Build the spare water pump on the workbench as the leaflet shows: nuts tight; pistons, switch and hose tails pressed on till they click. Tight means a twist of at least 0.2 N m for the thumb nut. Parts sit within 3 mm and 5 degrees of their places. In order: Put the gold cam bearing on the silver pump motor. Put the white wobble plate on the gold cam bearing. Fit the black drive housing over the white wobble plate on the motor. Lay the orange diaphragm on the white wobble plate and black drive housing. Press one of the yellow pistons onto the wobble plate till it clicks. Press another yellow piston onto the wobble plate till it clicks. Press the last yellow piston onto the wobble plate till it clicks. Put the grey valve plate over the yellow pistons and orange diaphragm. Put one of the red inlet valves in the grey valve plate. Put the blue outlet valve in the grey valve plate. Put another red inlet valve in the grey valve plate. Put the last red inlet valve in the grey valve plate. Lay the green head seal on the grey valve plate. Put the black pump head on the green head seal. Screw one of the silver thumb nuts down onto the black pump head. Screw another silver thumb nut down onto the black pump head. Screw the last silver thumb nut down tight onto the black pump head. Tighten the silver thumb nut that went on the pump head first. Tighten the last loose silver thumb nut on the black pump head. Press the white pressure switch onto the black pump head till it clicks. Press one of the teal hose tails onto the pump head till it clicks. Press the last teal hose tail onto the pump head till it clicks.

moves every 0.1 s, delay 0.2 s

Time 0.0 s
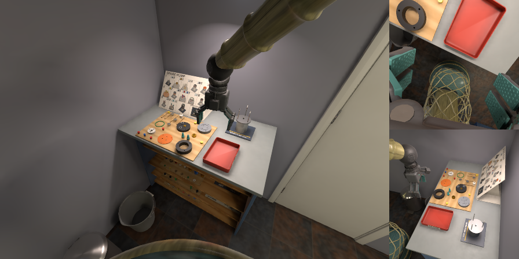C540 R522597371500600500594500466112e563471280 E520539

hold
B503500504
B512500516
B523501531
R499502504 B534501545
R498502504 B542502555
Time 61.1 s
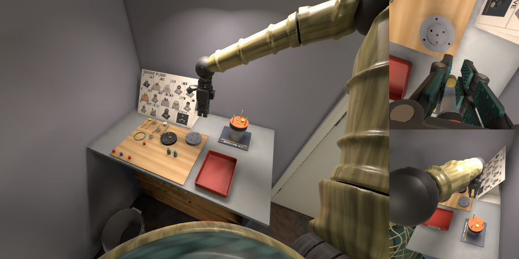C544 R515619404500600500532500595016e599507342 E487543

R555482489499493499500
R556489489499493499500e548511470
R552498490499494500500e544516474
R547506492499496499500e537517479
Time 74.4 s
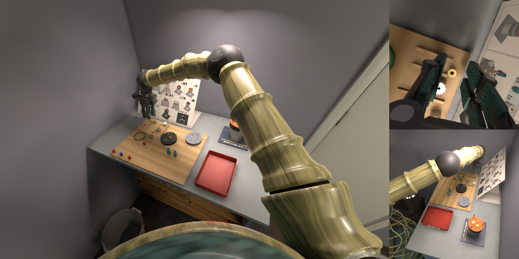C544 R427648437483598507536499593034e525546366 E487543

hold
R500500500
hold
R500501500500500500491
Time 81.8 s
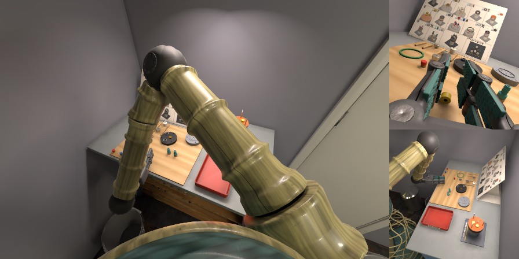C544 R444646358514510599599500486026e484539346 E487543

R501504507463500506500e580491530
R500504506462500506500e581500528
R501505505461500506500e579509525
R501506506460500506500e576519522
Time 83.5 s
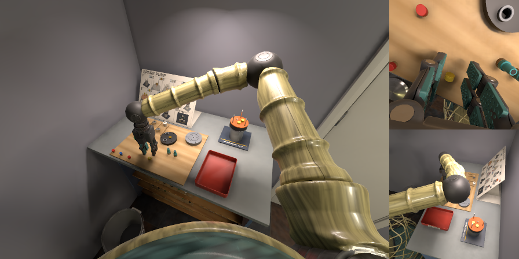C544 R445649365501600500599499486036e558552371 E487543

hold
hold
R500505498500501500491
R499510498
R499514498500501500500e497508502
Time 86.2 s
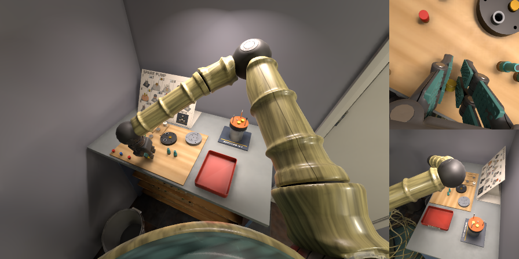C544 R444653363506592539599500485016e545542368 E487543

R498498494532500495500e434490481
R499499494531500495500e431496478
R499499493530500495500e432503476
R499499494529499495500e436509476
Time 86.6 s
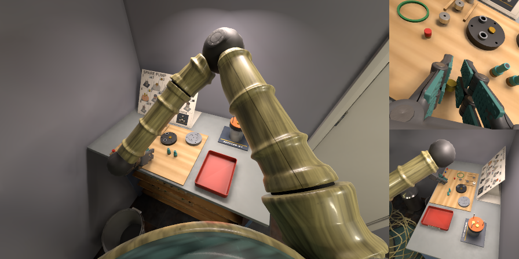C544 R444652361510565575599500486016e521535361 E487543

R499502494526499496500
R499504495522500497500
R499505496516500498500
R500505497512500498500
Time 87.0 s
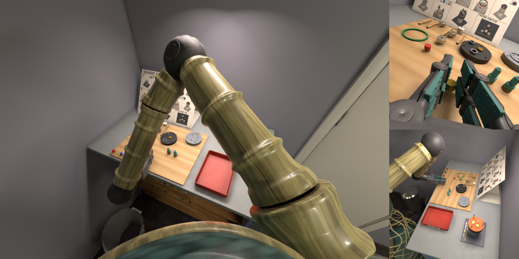C544 R443652358511530595599500488016e495537352 E487543

R500505498
R500505499502500500500
R500503500
R501503500
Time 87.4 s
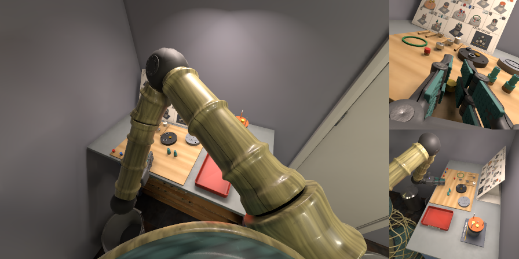C544 R443654357512516598599499488016e483543347 E487543

hold
R500501499500500500510
R500500500500500500508
R500500500
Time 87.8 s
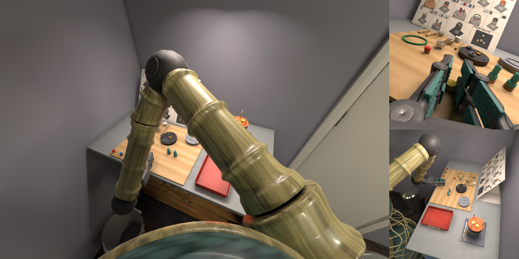C544 R443655357512516598599500488016e483544347 E487543

hold
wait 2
R500494500
R500489500
R500484502495500500500e517482505
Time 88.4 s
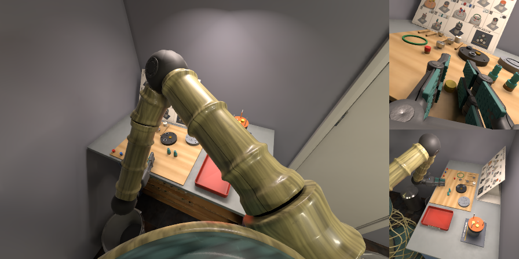C544 R443655357512516598599500488024e483544347 E487543

R500482505488499499503e532474510
R501488507478496499500e550469517
R500496506469494500500e566471522
R499499505464494500500e575478524
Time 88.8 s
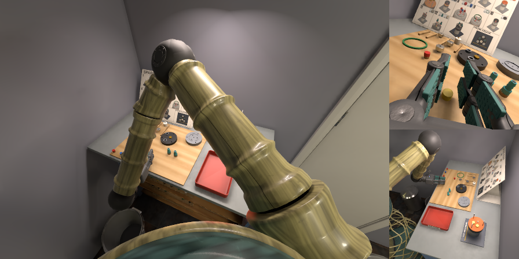C544 R443649358511524596599498489025e490537348 E487543

R500500504463494499500e577488523
R500500504463493499500e576497521
R499500504463493500500e571507519
R499500504463494500500e563516517
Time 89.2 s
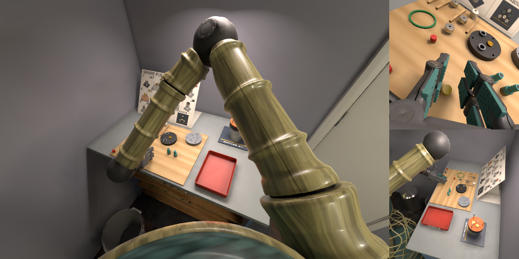C544 R443649360505566575600493499027e518528358 E487543

R499500504464494500500e554525516
R499500504467494501500e544531515
R499500504472495501500e532532513
R499500503480496500500
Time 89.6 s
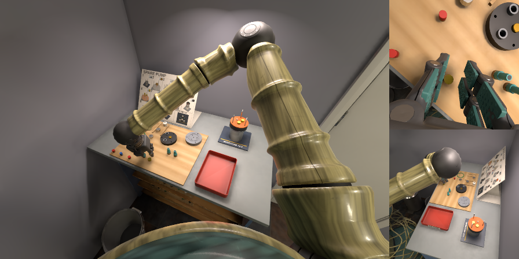C544 R443648362502595532599494511027e544533365 E487543

R499501502488498500500
R499500501494499500500
R500500500
hold
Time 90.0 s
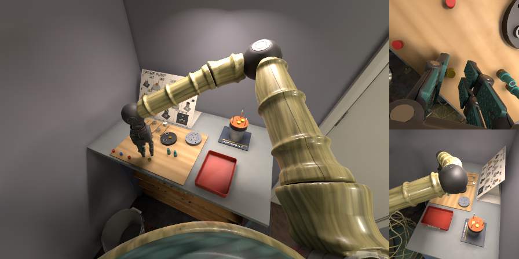C544 R443648363500600502598499518027e553544368 E487543

hold
R500505499
R500510499
R500515499
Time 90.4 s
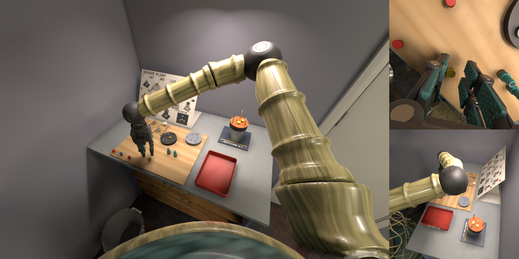C544 R443648363500600500598500518027e554544369 E487543

R500517499e497511503
R500514499
R500509500
R500504500
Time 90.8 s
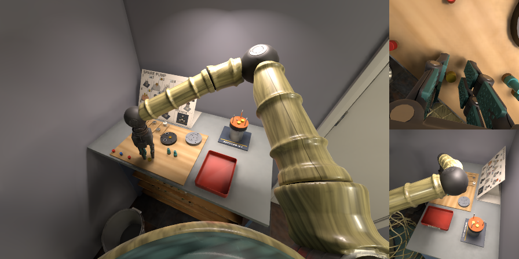C544 R443654363501600500598499518027e552547370 E487543

hold
hold
R500500500500500500482
hold
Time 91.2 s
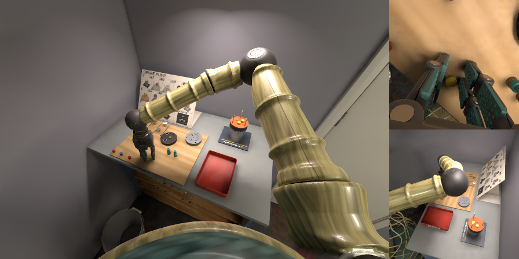C544 R443656363500600500598500518027e552549370 E487543

hold
hold
hold
hold
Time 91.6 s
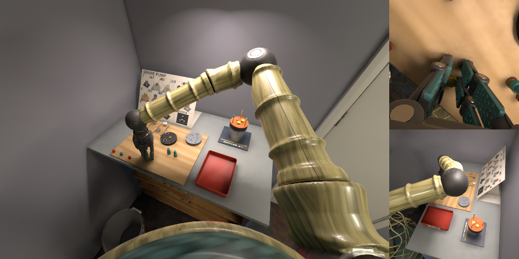C544 R443657363500600500598500518017e552549370 E487543

R499494500
R500486500
R501473500e508488497
R506464501e514484495
R521462508e527480493
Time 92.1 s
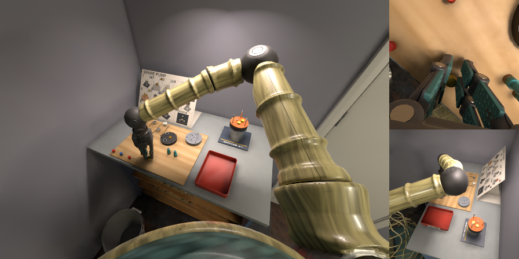C544 R443653363500600500598500518017e552547369 E487543

R537466514e543483492
R548472519e553488491
R553478520e555493490
R554481521e555495488
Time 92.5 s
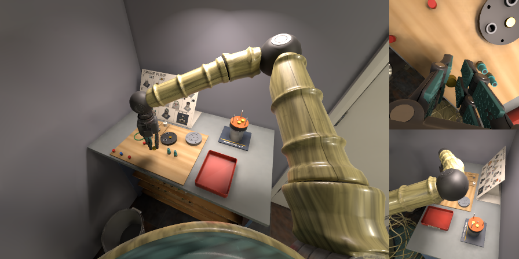C544 R454637367500600500598500518017e565539367 E487543

R553481520e553495485
R554481520e552496483
R554481521e551498481
R554481521e548499480
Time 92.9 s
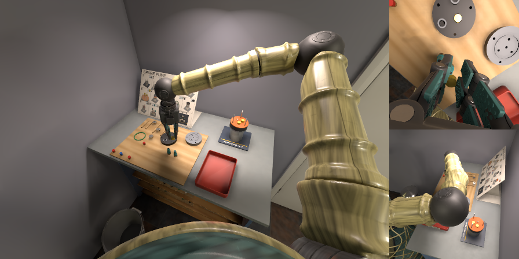C544 R477628376500600500598500518017e589537361 E487543

R554481521e547500478
R553481520e544500477
R553482520e542504477
R553481520e539505477
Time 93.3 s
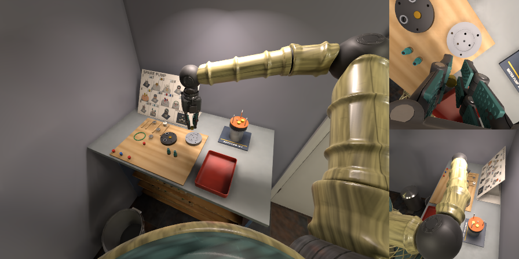C544 R500620385500600500598500518017e610536352 E487543

R553481521e538505476
R554483522e535506476
R555486522e532508477
R555492521e530510478
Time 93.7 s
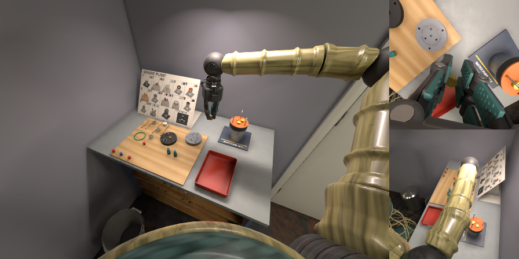C544 R523612394500600500598500518017e628539342 E487543

R555496521e528512479
R552502520e524513482
R545507518e519511485
R530514512500500499500e512512492
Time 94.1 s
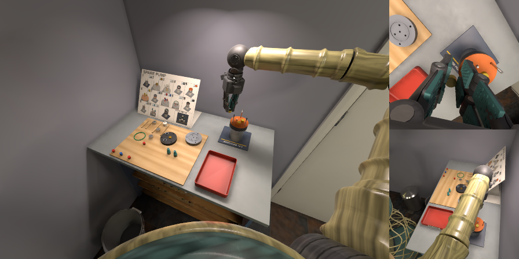C544 R546609403500600500598500518017e642543332 E487543

R516520506e507509496
R505519503e502506500
R500512501
R499505500
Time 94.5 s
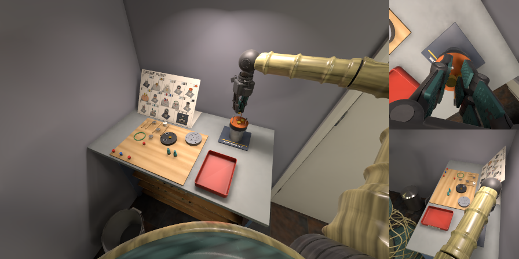C544 R558615407501600500598500518017e647548328 E487543

hold
hold
R499504499
R499509500
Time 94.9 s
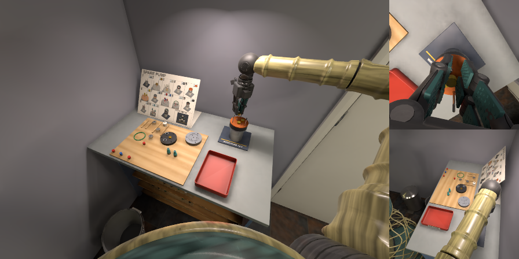C544 R558617408501600500598499518017e647549328 E487543

R499514500
R499515500
R499513500
R499510500
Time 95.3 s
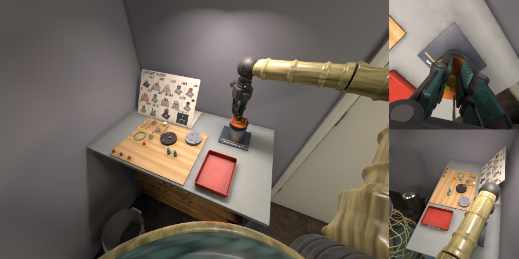C544 R558622408501600500598499518017e647550329 E487543

R499508499
R500508499
R500508500
R500508500
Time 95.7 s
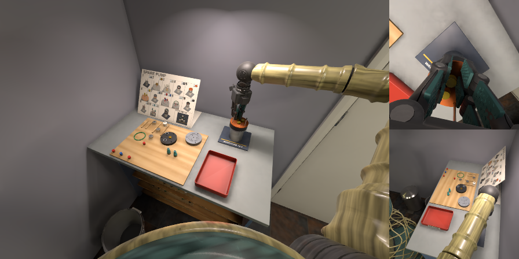C544 R558626408501600500598499518017e647551330 E487543

R500508500
hold
hold
R500505500
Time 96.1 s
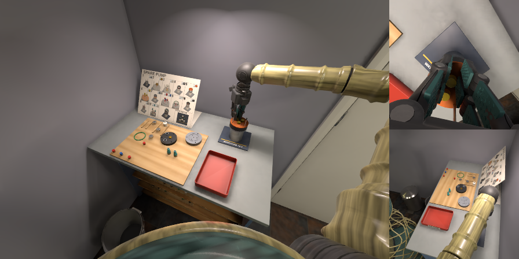C544 R558627408501600500598499518017e647551330 E487543

R500503500
R500502500e503505499
R500500499
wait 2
R500500500500500500510
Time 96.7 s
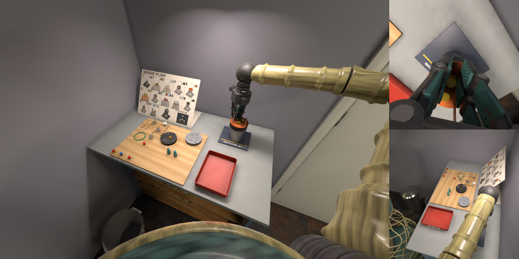C544 R558627408501600500598499518017e647552330 E487543

R500500500500500500505
hold
hold
hold
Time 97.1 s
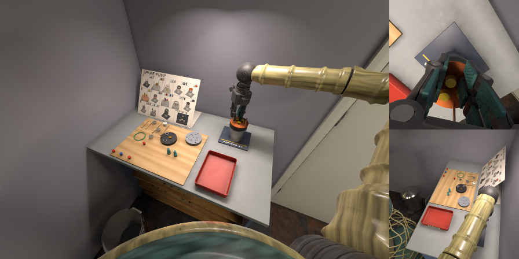C544 R558627408501600500598499518025e647552329 E487543

R499494499
R499486499
R499474500
R496465499
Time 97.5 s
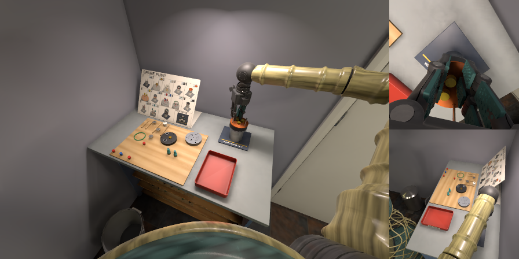C544 R558626408501600500598499518022e648552329 E487543

R479467496500498500500e490488506
R461476492500496500540
R448487489500495500540
R444496488500494500540e469485523
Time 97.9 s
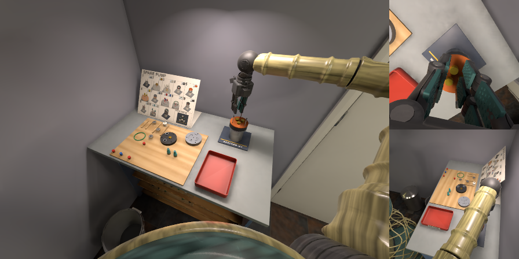C544 R554614407500600500598500519022e646547330 E487543

R444506487500492500540e467492526
R448516488499491500540e468497525
R455528490499491500540e471501523
R461537492500492501540e474508522
